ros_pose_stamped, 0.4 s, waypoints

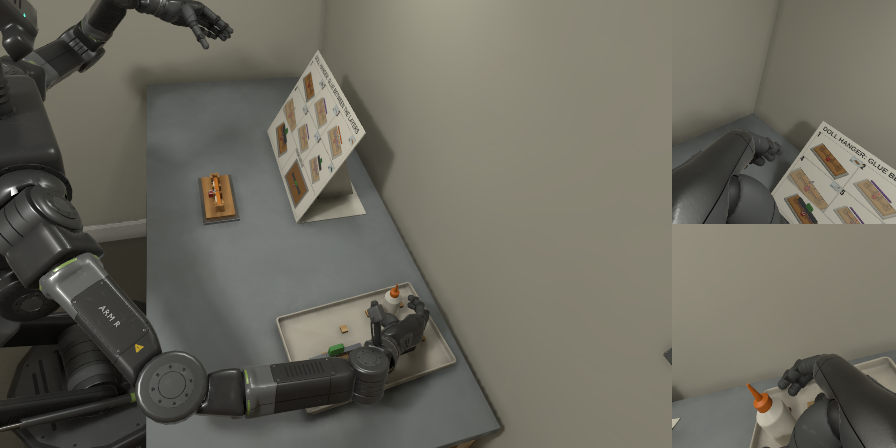R 602 -509 54, 38 81 -44, 91 -42 0, 64, tips 15 7 124, 24 86 125, 6 87 125, -10 40 66, -21 39 60. L 542 227 330, 46 -64 -61, -78 -63 7, 96, tips 15 12 123, 21 -106 124, 4 -106 125, -13 -107 122, -28 -104 102. Base. Camera 151 -847 818, 44 55 -71, 84 -54 9
right_pose: {position: {x: 0.6015, y: -0.5094, z: 0.0536}, orientation: {x: -0.716, y: -0.455, z: -0.447, w: 0.285}}
right_gripper: {position: 0.0642}
right_thumb: {thumb_x: 0.0150, thumb_y: 0.0072, thumb_z: 0.1243}
right_index: {index_x: 0.0238, index_y: 0.0860, index_z: 0.1252}
right_middle: {middle_x: 0.0062, middle_y: 0.0869, middle_z: 0.1251}
right_ring: {ring_x: -0.0096, ring_y: 0.0401, ring_z: 0.0662}
right_little: {little_x: -0.0209, little_y: 0.0395, little_z: 0.0595}
left_pose: {position: {x: 0.5417, y: 0.2273, z: 0.3300}, orientation: {x: 0.816, y: -0.372, z: 0.385, w: 0.219}}
left_gripper: {position: 0.0960}
left_thumb: {thumb_x: 0.0150, thumb_y: 0.0120, thumb_z: 0.1231}
left_index: {index_x: 0.0211, index_y: -0.1057, index_z: 0.1242}
left_middle: {middle_x: 0.0040, middle_y: -0.1062, middle_z: 0.1253}
left_ring: {ring_x: -0.0126, ring_y: -0.1069, ring_z: 0.1215}
left_little: {little_x: -0.0282, little_y: -0.1044, little_z: 0.1022}
base: {forward: 0.0000, left: 0.0000, turn_left: 0.000}

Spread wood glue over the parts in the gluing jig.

right_pose: {position: {x: 0.6037, y: -0.5041, z: 0.0525}, orientation: {x: -0.716, y: -0.454, z: -0.447, w: 0.285}}
right_gripper: {position: 0.0603}
right_thumb: {thumb_x: 0.0150, thumb_y: 0.0102, thumb_z: 0.1243}
right_index: {index_x: 0.0238, index_y: 0.0830, index_z: 0.1252}
right_middle: {middle_x: 0.0062, middle_y: 0.0839, middle_z: 0.1251}
right_ring: {ring_x: -0.0101, ring_y: 0.0401, ring_z: 0.0662}
right_little: {little_x: -0.0214, little_y: 0.0393, little_z: 0.0589}
left_pose: {position: {x: 0.5415, y: 0.2273, z: 0.3301}, orientation: {x: 0.816, y: -0.372, z: 0.385, w: 0.219}}
base: {forward: -0.0001, left: -0.0002, turn_left: 0.000}
